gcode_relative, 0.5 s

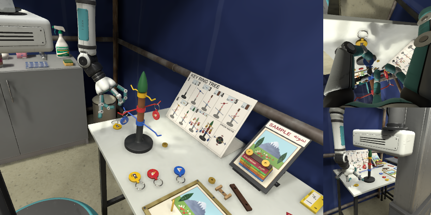R 447 59 856, 34 -51 -79, 51 -60 61, 41, tips 0 -29 132, 112 -36 129, 17 23 132, -17 23 132, -112 -36 130. Base. Camera 35 -673 1291, 61 64 -45, 76 -64 11

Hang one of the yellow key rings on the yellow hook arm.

G91 G1 X-1.3 Y8.0 Z-18.2 A16.9 B10.3 C18.7 S41.0
M100 (index) 0.3 -0.7 1.0
M100 (little) -0.3 -0.5 -0.9
